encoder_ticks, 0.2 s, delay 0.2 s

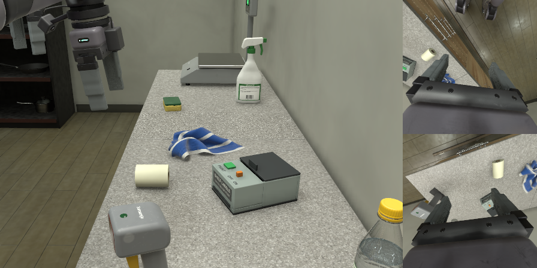R joints 5 136 22 101 -44 95 -106, 338 -360 1161, 13 -5 -99, 77 63 6, 94. L joints 153 -5 -114 62 -23 102 -121, 341 -27 1205, 0 0 -100, 0 100 0, 94. Torso joints 298. Camera -29 -960 1361, 66 65 -38, 70 -71 1
2100,3595,2300,3201,1545,3134,844,94,3791,1993,750,2749,1787,3203,673,94,298

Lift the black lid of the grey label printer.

1989,3577,2305,3151,1442,3011,1248,94,3790,1994,750,2749,1787,3203,673,94,298
